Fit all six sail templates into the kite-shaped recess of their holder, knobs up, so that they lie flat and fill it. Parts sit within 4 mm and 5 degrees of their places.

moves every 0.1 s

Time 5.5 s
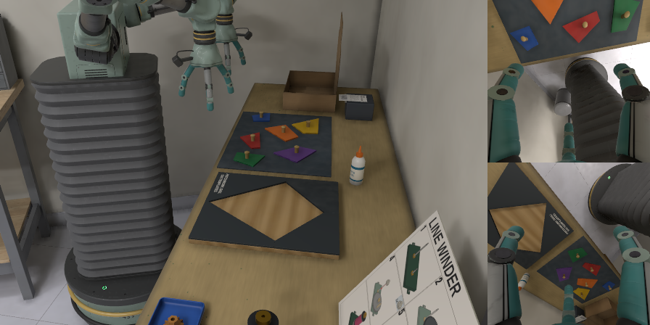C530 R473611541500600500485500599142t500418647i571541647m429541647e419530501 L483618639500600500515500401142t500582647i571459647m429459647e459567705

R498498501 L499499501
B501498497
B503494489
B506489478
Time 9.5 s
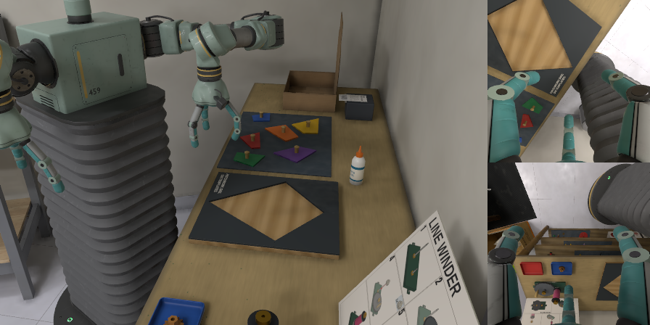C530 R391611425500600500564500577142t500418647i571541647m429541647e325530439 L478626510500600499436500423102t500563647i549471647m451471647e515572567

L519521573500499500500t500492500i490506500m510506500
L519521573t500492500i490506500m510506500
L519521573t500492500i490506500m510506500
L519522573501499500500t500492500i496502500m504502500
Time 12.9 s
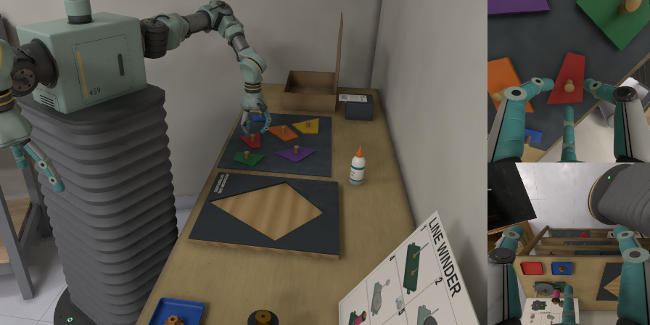C530 R391611425500600500564500576142t500418647i571541647m429541647e325530439 L507671614500600500439500421048t500531647i528484647m472484647e475579668

L498514500t500488500i489506500m510506500
L499516500t500488500i489507500m510506500
L500514500t500488500i489507500m510506500
L499510501t500489500i490506499m510506500
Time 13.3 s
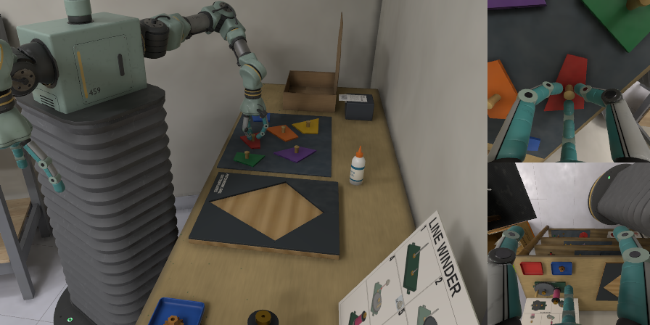C530 R391611425500600500564500576142t500418647i571541647m429541647e325530439 L507676614500600500439500421020t500517647i515491647m483490647e478580667

Lt500495500i494503499m505503500
Lt500497500i496502500m505503500
L499499500t500494497i492505496m508505496
Lt500484491i479512486m520512486
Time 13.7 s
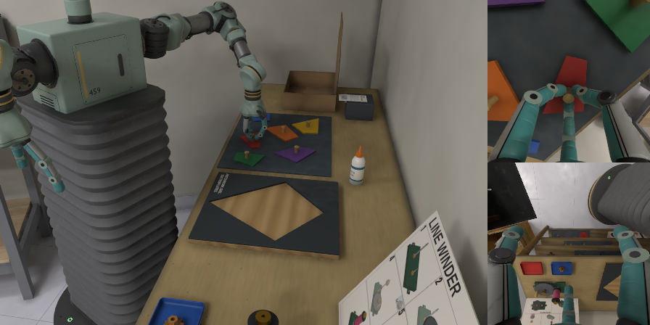C530 R391611425500600500564500576142t500418647i571541647m429541647e325530439 L507677614500600500439500421010t500512646i511494647m488493647e478580666

Lt500480488i475514481m525514482
Lt500484491i479512485m521511486
Li480511486m520511486
hold
Li479511486
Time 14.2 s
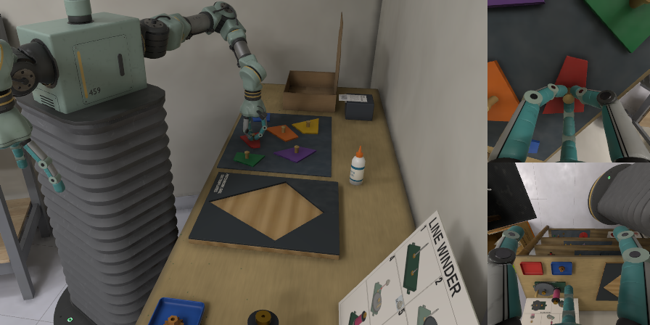C530 R391611425500600500564500576142t500418647i571541647m429541647e325530439 L507677614500600500439500421008t500511645i510495646m489494646e478580666

hold
Lt500483491i478512485m521512485
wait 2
L499488500e496502504
L499476499500499501500t500485491i479511486m520512486
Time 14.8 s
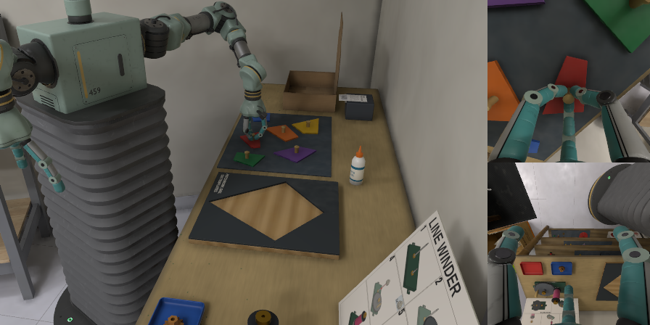C530 R391611425500600500564500576142t500418647i571541647m429541647e325530439 L507677614500600500439500421007t500511646i510494646m489494646e478580667

L501466493
L504464484500497500500t500486492i480511487m519511487
L510471468500496500500
L514480452500494500500t500485492
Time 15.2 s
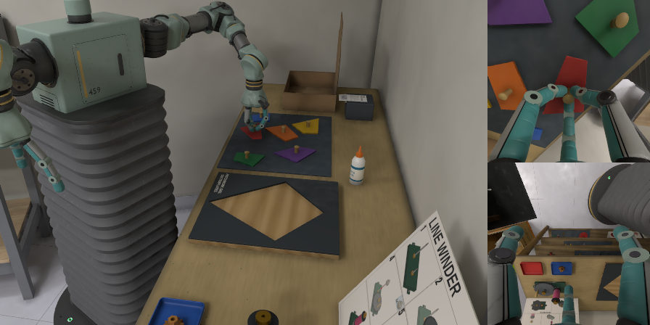C530 R391611426500600500564500576142t500418647i571541647m429541647e325530439 L508666610500600500442500419008t500511646i510494646m489494646e477580667

L519489437500492500500
L522495428500490500500
L523498423500489500500
L523498422500489500500e555513432
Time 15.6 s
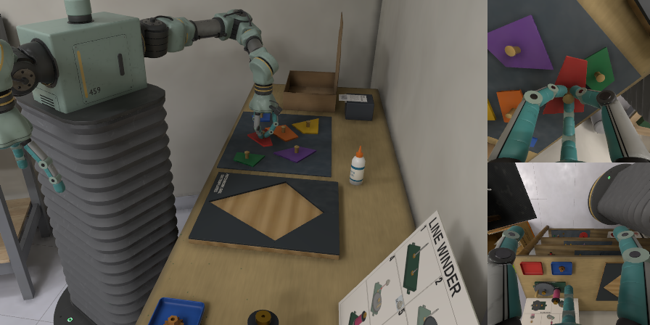C530 R391611425500600500564500576142t500418647i571541647m429541647e325530439 L516664586499600500451500413008t500511646i510494646m489493646e495585651

L522498421500489499500
L523498421500489499500
L523499421500489499500t500486492i481510487m518511488
L523498420500489500500
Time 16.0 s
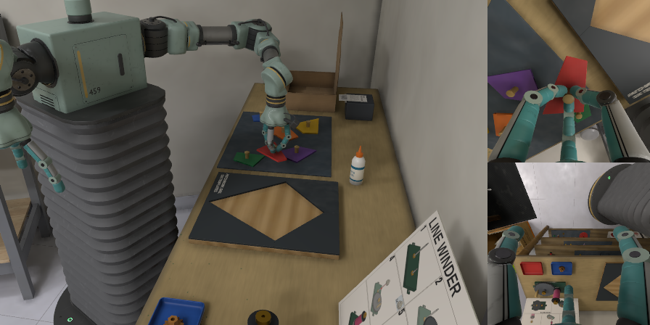C530 R391611425500600500564500576142t500418647i571541647m429541647e325530439 L524664559500600500463500407008t500511646i510494646m489494646e511589627

L523498421500489500500
L523498421499489499500
L523498422499489499500i480510487m519511487
L522499423499490499500
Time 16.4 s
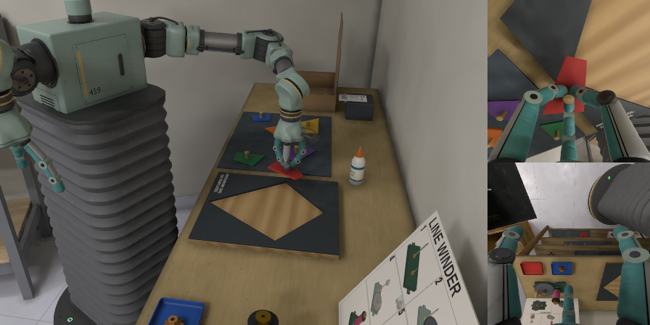C530 R391611425500600500564500576142t500418647i571541647m429541647e325530439 L532663532499600500475500403008t500511646i510494646m489494646e518591599

L521503428500490499500
L519508437500491499500
L514514452500493499500
L510519468499496499500
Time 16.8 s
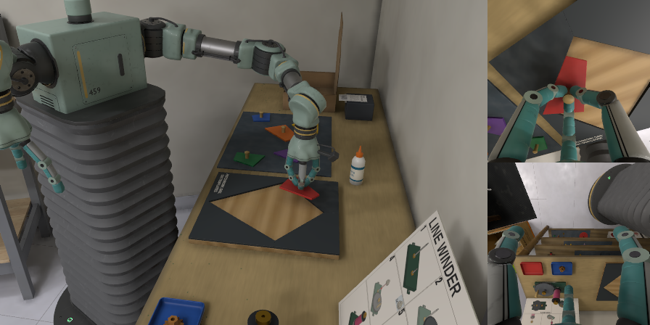C530 R391611425500600500564500576142t500418647i571541647m429541647e325530439 L539666508499600501486501401008t500511646i510494646m489494646e516594574

L505519484499498499500
L503515494
L500509500
hold
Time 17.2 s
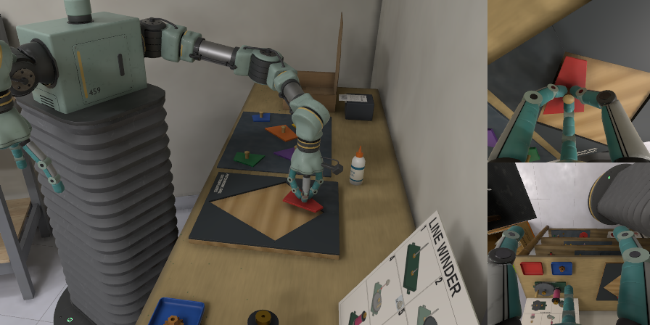C530 R391611425500600500564500576142t500418647i571541647m429541647e325530439 L540672504500600500488500401008t500511646i510494646m489494646e514598568

hold
hold
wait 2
L500499503
hold
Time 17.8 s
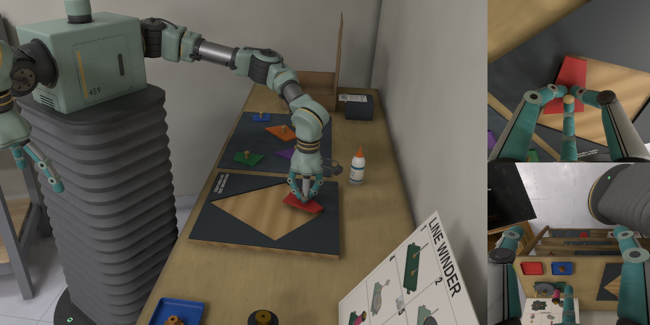C530 R391611425500600500564500576142t500418647i571541647m429541647e325530439 L540672504500600500488500401008t500511646i510494646m489494646e514598568

hold
hold
L499500501
L499501501500501500500
L499502501
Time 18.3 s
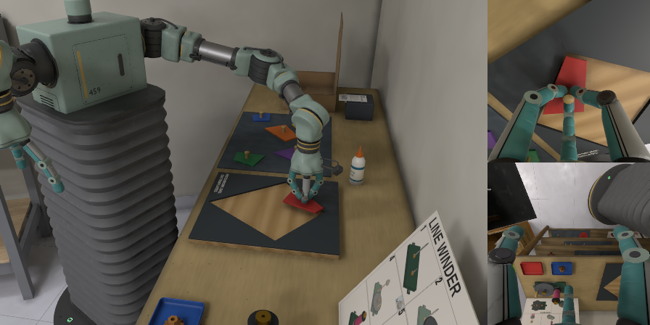C530 R391611425500600500564500576142t500418647i571541647m429541647e325530439 L540673504500600500488500401008t500511646i510494646m489494646e514598569

L499503501
L499504501
L500504501
L501503502
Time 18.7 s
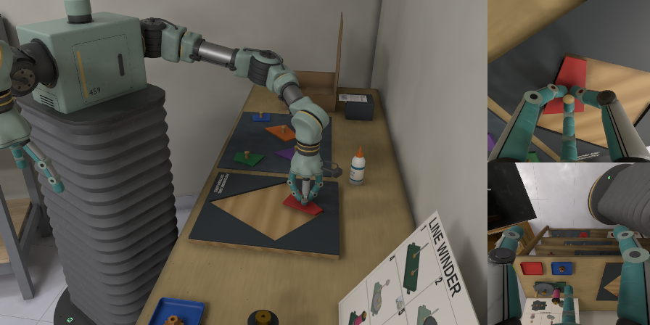C530 R391611425500600500564500576142t500418647i571541647m429541647e325530439 L540674504500600500487500401008t500511646i510494646m489494646e514599568

L502502502
L502501502
L501501501
hold
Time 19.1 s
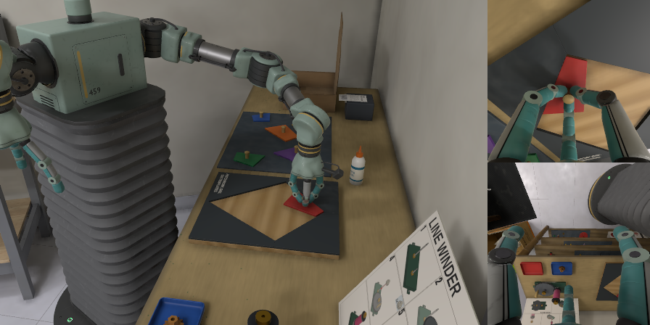C530 R391611425500600500564500576142t500418647i571541647m429541647e325530439 L541675504500600500487500401008t500511646i510494646m489494646e514600568

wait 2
L499499502t500489494i485508491m515508491
Lt500496498i495503497m505503497
Lt500501500i501500500m499500500
Lt500502500i502499500m498499500
Lt500503500i502498500m498499500
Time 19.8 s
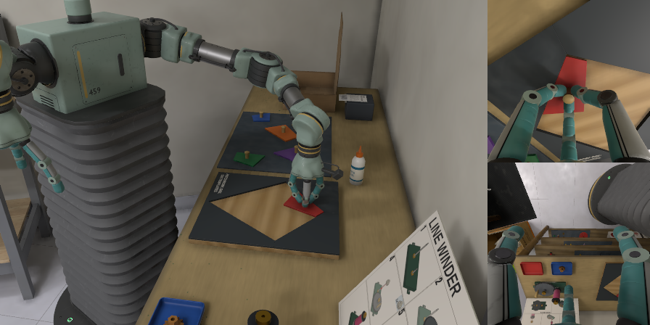C530 R391611425500600500564500576142t500418647i571541647m429541647e325530439 L541676504500600500487500401012t500513646i512493646m487493646e514600568

Lt500504500i503498500m497498500
Lt500506500i505497500m496497500
L500498501m497498500
hold
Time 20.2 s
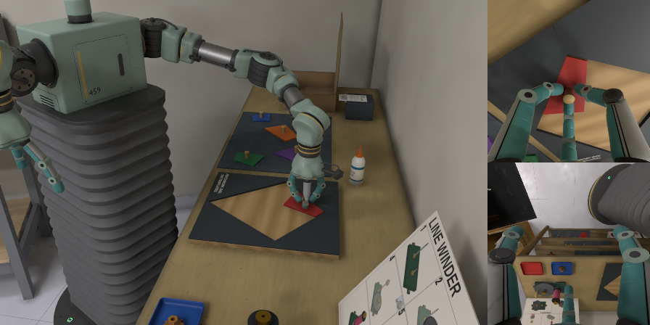C530 R391611425500600500564500576142t500418647i571541647m429541647e325530439 L541676504500600500487500401022t500519646i516491646m483490646e514600568

hold
L499489501t500508500i507496500m493496500
L499479503
L501470509500501500500
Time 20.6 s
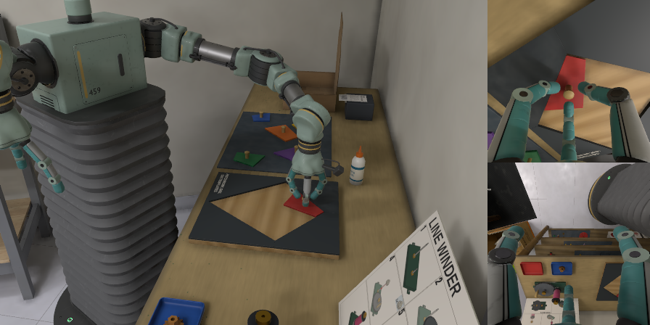C530 R391611425500600500564500576142t500418647i571541647m429541647e325530439 L541672505500600500487500401035t500526646i522487646m478487646e514598568

L502469519t500502501
L505474535500502500500
L507483551
L509491566500502500500
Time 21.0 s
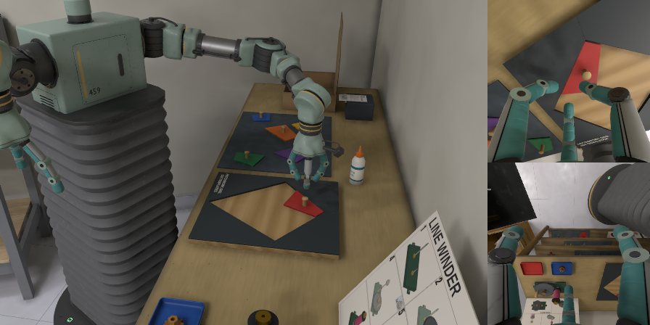C530 R391611425500600500564500576142t500418647i571541647m429541647e325530439 L543664517500600500485500401038t500527647i523486646m476486646e517592579

L510496574500503500500
L511498580500503501500
L511499582500503501500
L511499582500503501500
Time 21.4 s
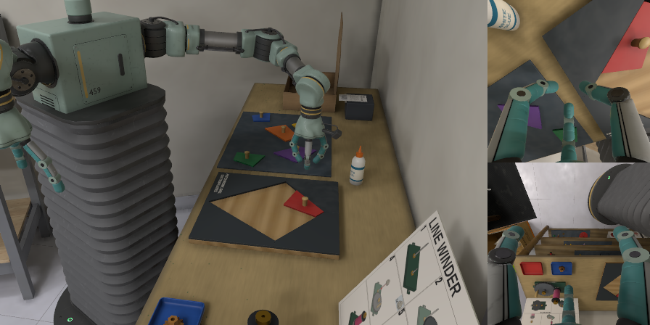C530 R391611425500600500564500576142t500418647i571541647m429541647e325530439 L547663544500600500482500402038t500527647i523486646m476486646e517590603

L511499582500504500500
L511499582500504500500
L511499582500503500500
L511498582500503500500
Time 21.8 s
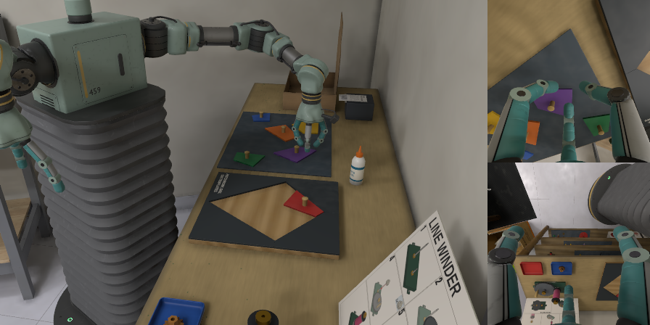C530 R391611425500600500564500576142t500418647i571541647m429541647e325530439 L551663571500600499477499403038t500527647i523486646m476486646e512588625

L511498582501503500500
L511499582501503500500
L511499581501503500500
L511499581500503500500
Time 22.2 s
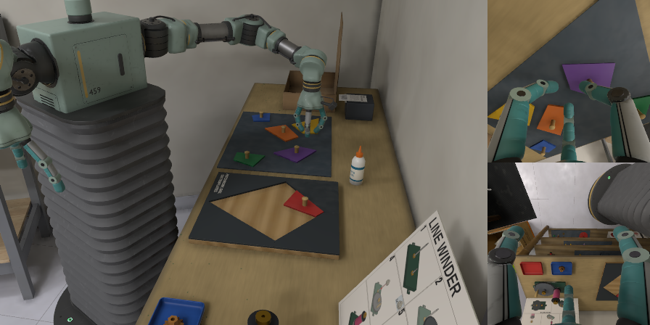C530 R391611425500600500564500576142t500418647i571541647m429541647e325530439 L556664600500600500474500404038t500527647i523486646m476486646e503586641

L511499581500504500500
L511501581500504500500
L510505580
L509510574500503500500
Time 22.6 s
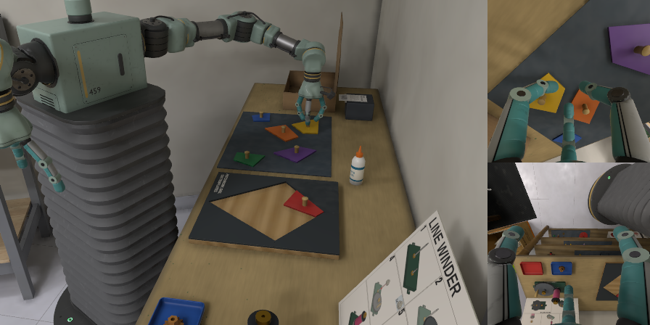C530 R391611425500600500564500576142t500418647i571541647m429541647e325530439 L560665627500600499470499405038t500527647i523486646m476486646e497585649

L508514566
L506513550501503499500
L504510535
L502506519
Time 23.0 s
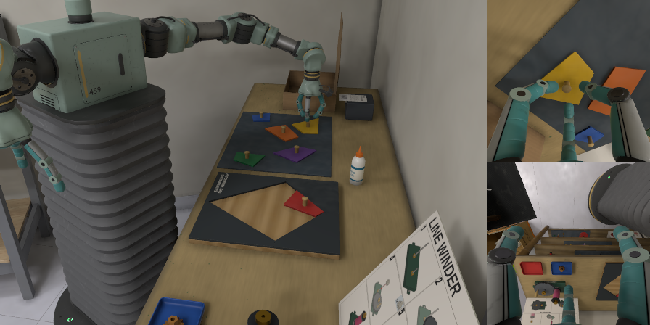C530 R391611426500600500564500576142t500418647i571541647m429541647e325530439 L563670644500600500467500406038t500527647i523486646m476486646e496587650

hold
L499499502500500500500
hold
hold
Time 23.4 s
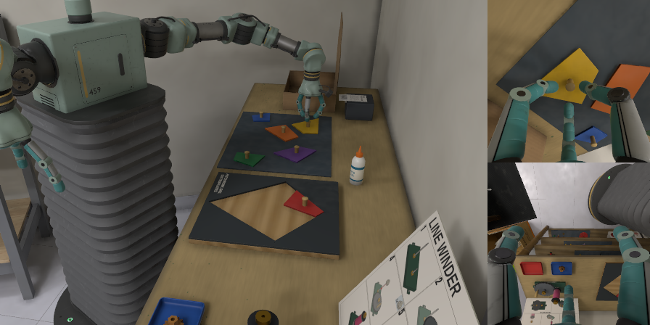C530 R391611425500600500564500576142t500418647i571541647m429541647e325530439 L563670645500600500467500406038t500527647i523486646m476486646e496587650

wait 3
L498498498
hold
hold
L499498499
hold
hold
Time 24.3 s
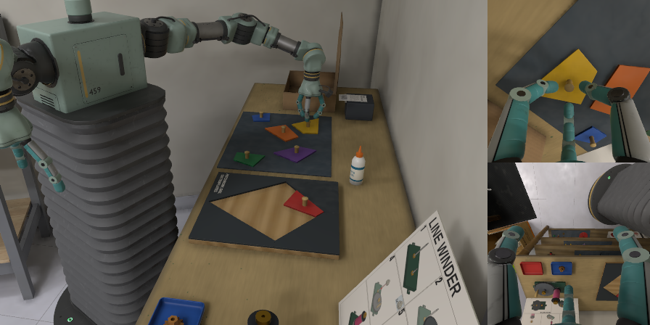C530 R391611425500600500564500576142t500418647i571541647m429541647e325530439 L563670645500600500467500406038t500527647i523486646m476486646e496587650

L498506500t500492499i495503500m505503500
L498514499t500487499i491506500m510506500
L498519499t500487500i491506501
L499517500t500496500i490506500m510506500
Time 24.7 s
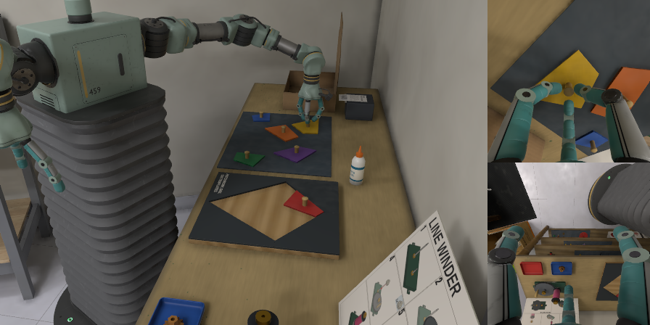C530 R391611425500600500564500576142t500418647i571541647m429541647e325530439 L562674644500600500467500406020t500516646i517491647m483490647e497588649

L499511500t500496500i495502500m504502500
Lt500499500m501500500
L498500500t500486493i485508490m514508490
Lt500476485i472516477m528516478
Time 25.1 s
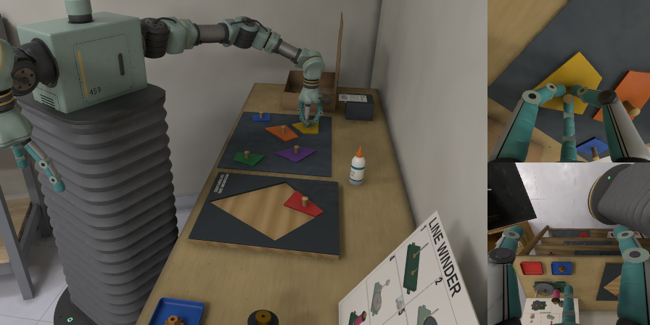C530 R391611425500600500564500576142t500418647i571541647m429541647e325530439 L563677644500600500467500406010t500513646i511493646m488493646e498590647

Lt500473481i468519471m532519472
hold
Lt500473481i468519470m533519470
Lt500472480i467520468m535520468
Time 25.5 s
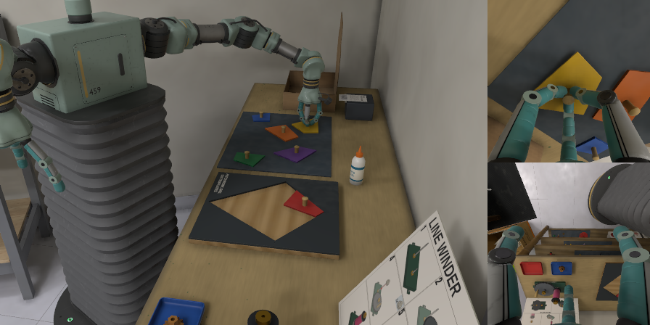C530 R391611426500600500564500576142t500418647i571541647m429541647e325530439 L562677645500600500467500406007t500510644i509494644m489493645e498590648

L499492500t500472479i466520467m535520467
L499481500
L498470496500498500500
L495464488500494500500
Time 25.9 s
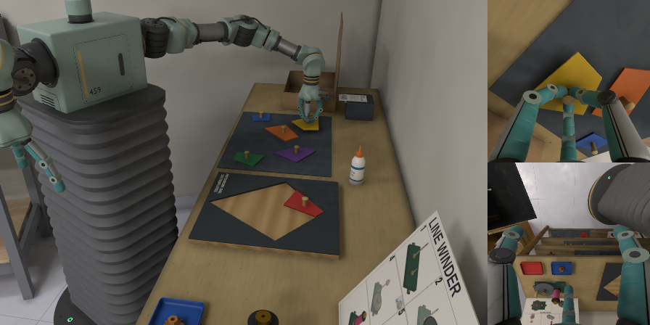C530 R391611425500600500564500576142t500418647i571541647m429541647e325530439 L563673644500600500468500405007t500510644i510494644m489493645e497588649

L490466475500488500500
L485475460500480500500
L481484445500473500500
L477492432500467500500
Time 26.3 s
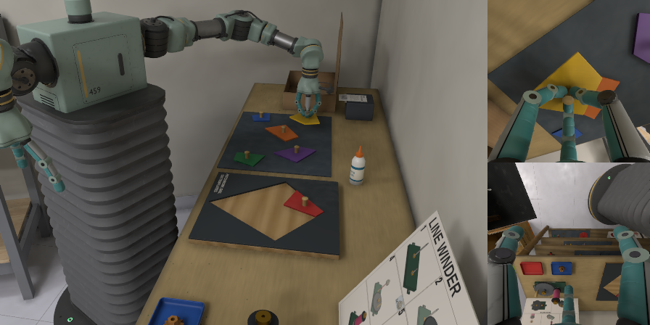C530 R391611426500600500564500576142t500418647i571541647m429541647e325530439 L558664633500600500487500401006t500510644i510494644m489493644e494585653

L474496425500463500500
L473498422500461500500
L472498421500460500500
L472498421500460500500e521504475
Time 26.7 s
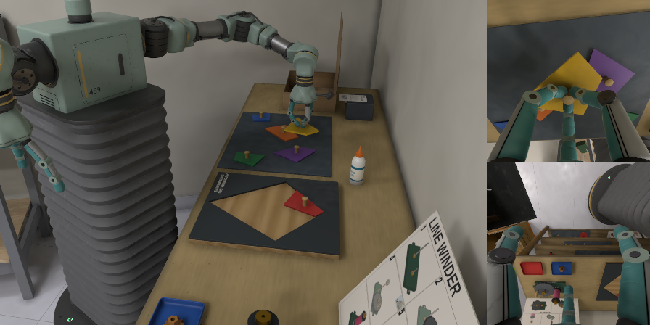C530 R391611425500600500564500576142t500418647i571541647m429541647e325530439 L550663607500600500531500405006t500510644i510494644m489493644e497586649

L472498421500460500500e524504468
L473498421500460500500
L472498421500460500500
L473499421499460500500
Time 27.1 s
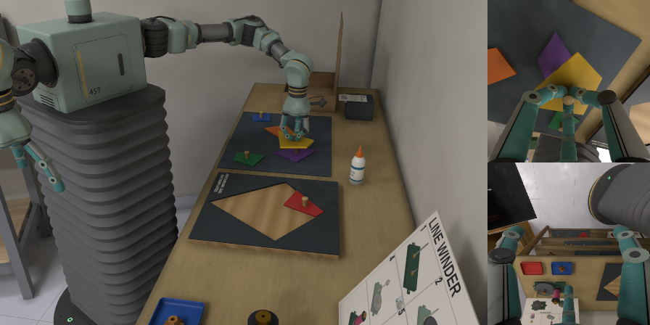C530 R391611425500600500564500576142t500418647i571541647m429541647e325530439 L541663579500600501571500429006t500510644i510494644m489493644e505587638

L472499421499460500500
L472499421499460500500
L472498421500461500500
L473498422500461500500
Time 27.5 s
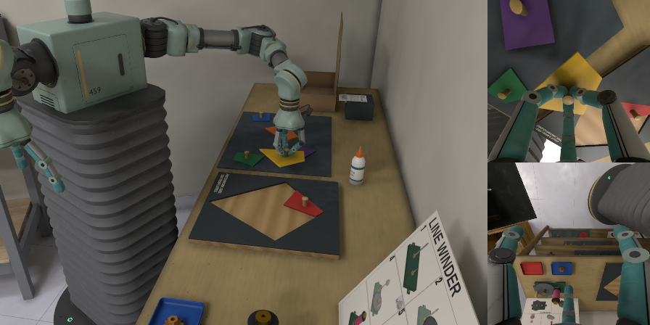C530 R391611425500600500564500576142t500418647i571541647m429541647e325530439 L531663552500600500595500469006t500510644i510494644m489493644e513592619

L474501426500462500500
L476505432499465500500
L480511444499471500500
L485517459499479500500
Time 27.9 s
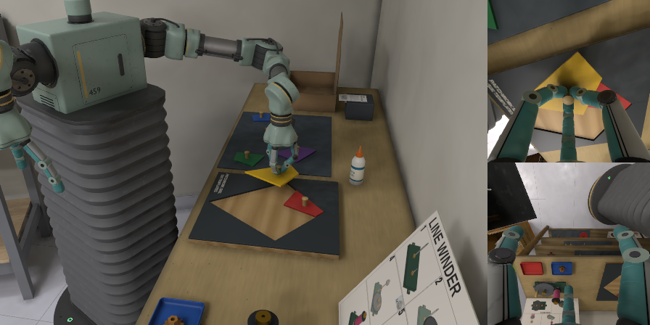C530 R391611425500600500564500576142t500418647i571541647m429541647e325530439 L523665528500600500600500510006t500510644i510494644m489493644e517599598

L490520475500487500500
L495517488
L498511496
L500505501t500472480i466519467m535521466
